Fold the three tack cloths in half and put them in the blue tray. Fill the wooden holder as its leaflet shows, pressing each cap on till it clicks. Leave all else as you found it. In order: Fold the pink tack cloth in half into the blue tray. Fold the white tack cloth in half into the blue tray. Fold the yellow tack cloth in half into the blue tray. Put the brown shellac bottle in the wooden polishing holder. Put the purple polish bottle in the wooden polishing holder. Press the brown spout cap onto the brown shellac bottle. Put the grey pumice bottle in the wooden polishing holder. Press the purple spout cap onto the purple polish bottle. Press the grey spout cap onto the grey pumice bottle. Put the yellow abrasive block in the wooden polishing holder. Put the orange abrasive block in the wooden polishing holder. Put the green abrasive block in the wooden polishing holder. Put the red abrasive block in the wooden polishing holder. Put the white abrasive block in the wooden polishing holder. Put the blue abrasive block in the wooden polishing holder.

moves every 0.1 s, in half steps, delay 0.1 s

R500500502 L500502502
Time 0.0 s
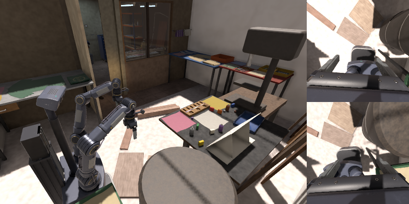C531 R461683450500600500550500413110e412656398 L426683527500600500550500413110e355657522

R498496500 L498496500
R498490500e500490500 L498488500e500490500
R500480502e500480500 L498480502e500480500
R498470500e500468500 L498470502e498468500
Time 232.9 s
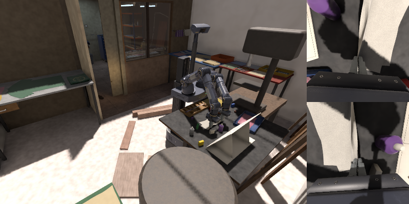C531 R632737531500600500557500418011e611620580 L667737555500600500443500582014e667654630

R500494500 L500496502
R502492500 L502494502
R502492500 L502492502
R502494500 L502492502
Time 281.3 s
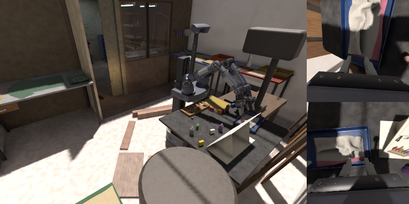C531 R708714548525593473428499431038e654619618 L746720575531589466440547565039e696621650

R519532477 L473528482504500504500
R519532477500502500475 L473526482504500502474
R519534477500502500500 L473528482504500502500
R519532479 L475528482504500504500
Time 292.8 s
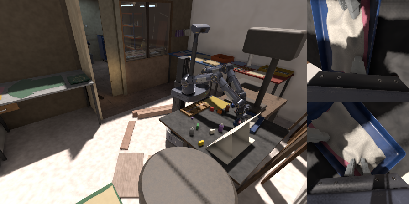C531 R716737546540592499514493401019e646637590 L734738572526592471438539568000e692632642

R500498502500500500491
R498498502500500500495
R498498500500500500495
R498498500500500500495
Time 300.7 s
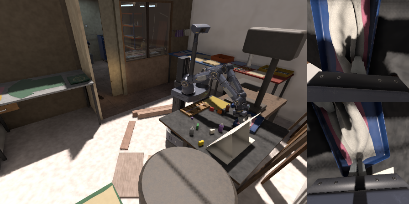C531 R708733540531594483550469419003e645630594 L734739572526592471438539568000e692632642

R506504492500498500500
R504504496
hold
hold
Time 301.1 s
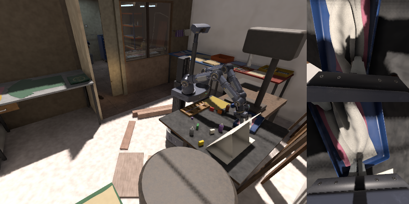C531 R709734538531594483550469419003e646632593 L734739572526592471437539568000e692632642

hold
hold
hold
hold
R500496502
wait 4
R493502510
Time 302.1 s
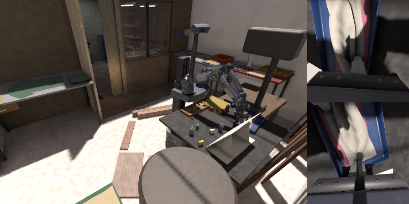C531 R709734538531594483550469419003e646632593 L734739572526592471437539568000e692632642

R489506515500500500519
R491504513
hold
hold
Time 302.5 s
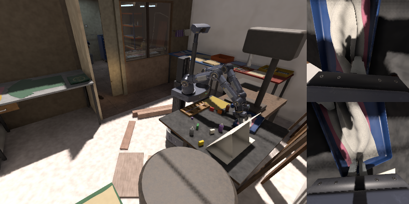C531 R708735540531594483550469419013e646631593 L734739572526592471437539568000e692632642

hold
hold
R498500502500500500506
hold
R500498502
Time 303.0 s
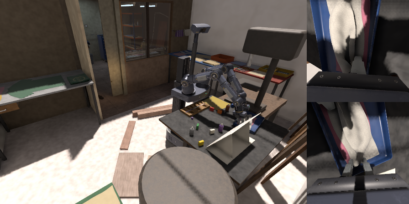C531 R708735540531594484550469419028e645631593 L734739572526592471437539568000e692632642

R500492504
R498486504
R496478506
R494470506
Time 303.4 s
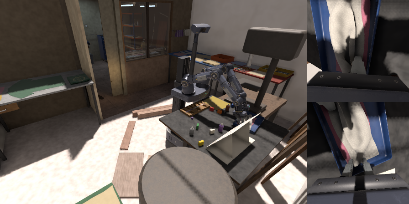C531 R708734541531594484550469419028e645630594 L734739572526592471437539568000e692632642

R494464508
R494466508
R498478506 L504500506
L507500508
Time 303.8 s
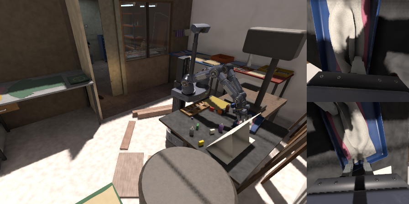C531 R707727542531594483550469419028e643625596 L734739572526592471437539568000e692632642

L511498511
L511498513
L509500513
L509500513
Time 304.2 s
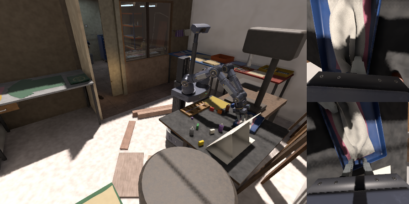C531 R707727542531594484550469419028e643625596 L736739574526592471437539568000e693631643

L511498513
L511500513
hold
hold
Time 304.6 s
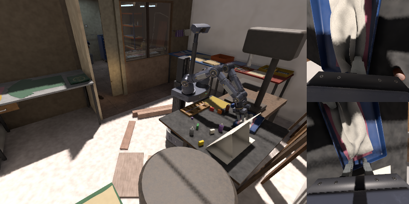C531 R707727542531594484550469419028e643625596 L738739576526592471437539568000e695631644

hold
R502490504496498500483 L500478502500500500511
R506482506492498502494 L502458502500500500522
R516476507488496503500 L510444501498500498500
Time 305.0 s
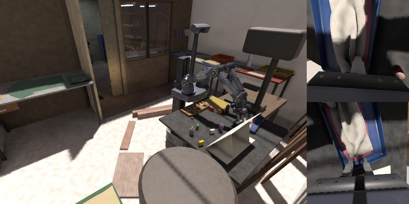C531 R707726542531593482551468420028e643624597 L738736576526592471437539568000e695628645

R524478503484494505505 L522444499494500496533
R526482500482494507500 L528444498494500494500
R526482498482496505528 L528450498494500494531
R526486494484496501500 L529462492492500494500
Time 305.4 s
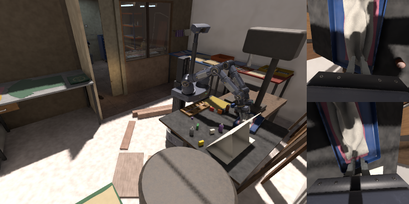C531 R712722542528592473555461426030e649623604 L743725576529590468439543566029e696623649

R527492490486494497507 L531476486492500494508
R527494484488494495500 L531486482494500494500
R527496484490494495505 L529488480494500494506
R527494484490494495500 L529486482492500494500
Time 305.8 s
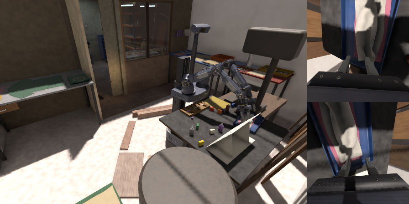C531 R718720539531589465557454432049e652626605 L749720572533587464441549564049e698624649

R525494488490494495500 L527488484492500494500
R516496493494496496500 L517492491
L506496496
hold
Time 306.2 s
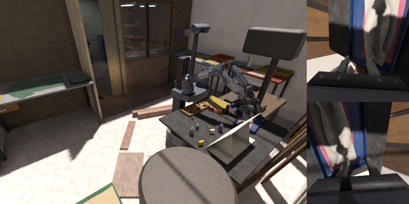C531 R722720537534586462558449437049e653628605 L754719570536585461442553562050e699625649

R498496502 L498498502
hold
hold
R492502505508508498497 L490504507500492508497
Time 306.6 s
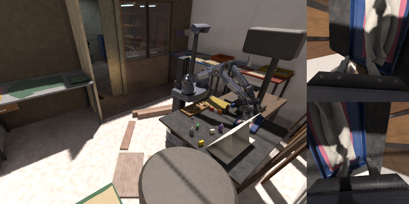C531 R722720537535586462558449437049e652628605 L754719569536585461443553562050e699625649

R485506509516516495495 L481510511499486516495
R483508511522520493500 L477512513499482520500
R481510511522520493500 L477512515501482520500
R483510511522520493500 L479512515501482520500
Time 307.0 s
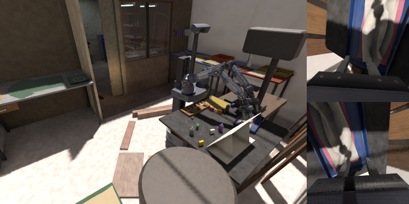C531 R720721538534588468550454427044e651627603 L751720571531588463433548557050e700625649

R483508511522520493496 L479512513501482520500
R483508511522522493500e491506485 L477512513501482522500
R483508513522520493500e493506488 L477512513501482520493
R483508513522520493500 L479512515499482520500
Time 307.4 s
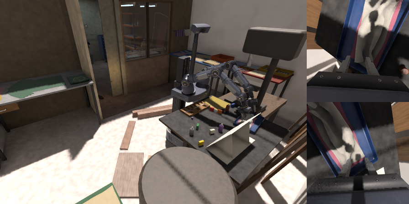C531 R716724540534591478534466412040e648628599 L746724574521592468418535546039e702626650

R483506511522520493495 L477512515501482520500
R483508511522520493500 L477512513501482520500
R483510511524520493500 L477512513501482522495
R485508513522520493500 L477512513499482520500e508506500
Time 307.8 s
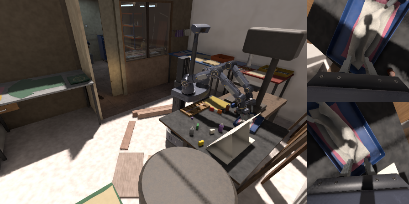C531 R713726542536593488520480404035e645628595 L742726576512595470409522535033e704627651

R485506511520520493500 L479510513499482520500
R489502509514512495500 L483504509
R496500504506504498497
R500498502 L498498500500500500500
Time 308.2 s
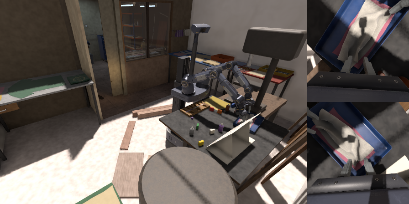C531 R711727544538592495508492401035e643628593 L739728578504595470404512525033e705627651

hold
hold
hold
hold
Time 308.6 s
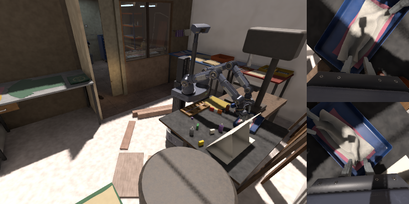C531 R711727544538592496509492401032e643628593 L739728578504595471404512525033e705627651

R506508500 L500508498
R514520501 L500518496
R518526501 L502526494
R518524501 L502524494
R518524501 L500524494
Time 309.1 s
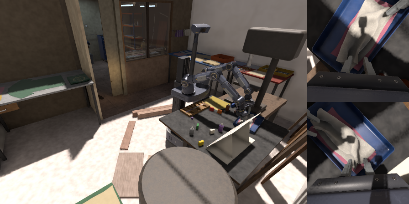C531 R714730544538592496509492401032e645632592 L739732577504595471404512525033e705630650

R518522501 L500520494
R510514501 L500512498
hold
L500498502
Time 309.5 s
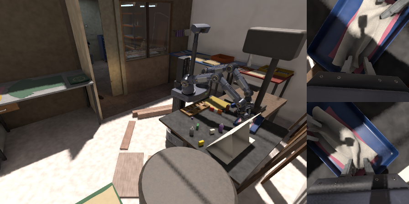C531 R717735544538592496509492401032e647637592 L739736575504595471404512525033e706633648

R498496502500500500484 L500498502500500500484
hold
R500498502
hold
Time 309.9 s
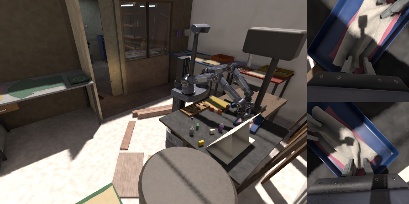C531 R717735544538592496509492401016e647637592 L740736575504595471404512525027e706633648

hold
hold
R498498502500500500492 L498498502500500500483
R498498502500500500492
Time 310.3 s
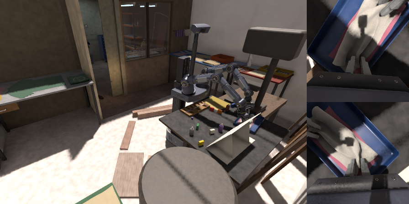C531 R717735544538592496509492401006e648637592 L740736575504596471404512525003e706633648

R498498502498500500495
hold
hold
hold
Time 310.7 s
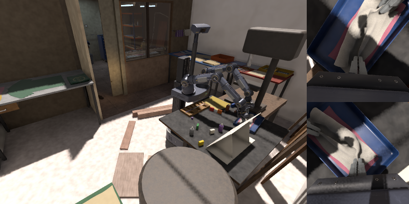C531 R717735544538592495509491401002e648637592 L739736575504596471404512525002e706633648

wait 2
R496484502498496502500 L500484502502504496500
R494468504494490504500 L500468502502510494500
R492460505492488505500 L502460500504512492500
R490462505492488507500 L502462502504512492500
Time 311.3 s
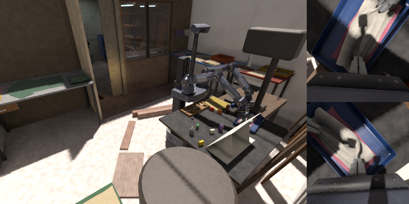C531 R716730544537593494514488402002e647633594 L740731575506596472406514531002e705631649

R490462503492488507500 L502462502504512492500
R492460503492486507500 L500460502505514490500
R490452505489484509500 L502448502505516488500
R488444505487480511500 L504436502505518488500
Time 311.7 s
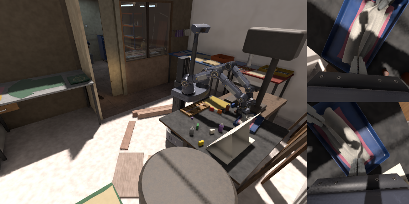C531 R715722545532594492525484405002e646627597 L740723575509596474411519541002e702626650

R488438507485478511500 L506426502505520488500
R488438507485478511500 L504428502505520488500
R488440507485478511500e500472530 L504428500505520486500
R488438507485478513500 L504426502505520486500
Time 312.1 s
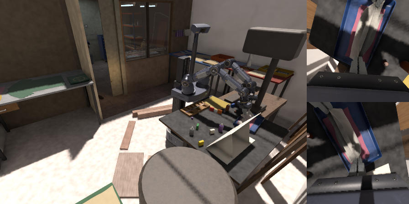C531 R713711546527595488539478411002e645621601 L741710575512596475418524552002e700621653

R483436509487480513500 L499426510507518490500
R481430511489482511500 L495424516506516492500
R477432513491482511500 L491426519508514495500e483474515
R477430513491482511500 L491426521508512495500
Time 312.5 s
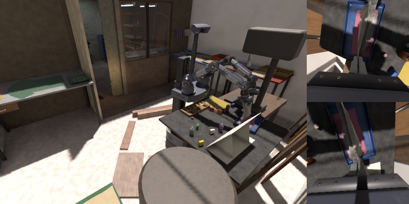C531 R711697549523596484553474419002e643614607 L740695576515596477427527563002e698615656

R475430512491482513500 L491426521510512495500
R477436511493484512500 L493432520510512495500
R484460505496490508500 L497458514
L501482510
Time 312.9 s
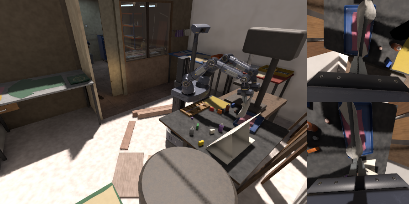C531 R707683552518597482565475429002e638607611 L737680579516597481434525571002e694609660

R494500498
hold
hold
hold
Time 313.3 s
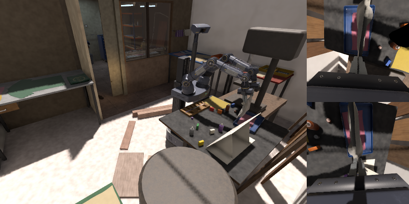C531 R707683552518597482566475429002e638607612 L737680579516597481434525571002e694609660

hold
hold
hold
hold
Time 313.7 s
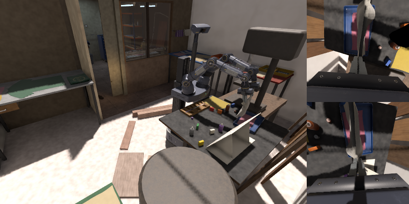C531 R707683552518597482566475429002e638607612 L737680579516597481434525571002e694609661

hold
hold
hold
hold
